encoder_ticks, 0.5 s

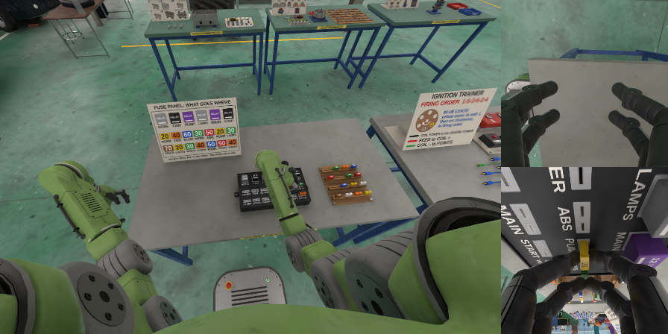R joints -12 5 13 85 93 136 132, 480 -255 71, 1 -57 -82, 100 0 1, 4, tips 18 -10 146, 18 11 146, -18 7 146, -18 -5 146. L joints 38 -14 73 46 132 131 -86, 415 463 130, 0 0 -100, 100 1 0, 60, tips 19 38 147, 18 -38 147, -18 -37 147, -18 38 146. Torso joints 825. Base. Head -7 56. Camera 102 -7 810, 56 -7 -83, -12 -99 0
1911,2104,2195,3015,3108,3595,3547,4,18,-10,146,18,11,146,-18,7,146,-18,-5,146,2484,1888,2877,2566,3551,3541,1072,60,19,38,147,18,-38,147,-18,-37,147,-18,38,146,825,0,0,2048,1969,2685

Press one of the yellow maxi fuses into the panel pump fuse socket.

1959,2088,2247,3041,3060,3644,3430,19,19,-18,146,18,18,146,-18,15,146,-18,-16,146,2485,1885,2879,2567,3551,3542,1070,60,19,38,147,18,-38,146,-18,-37,147,-18,38,147,825,0,0,2048,1969,2684
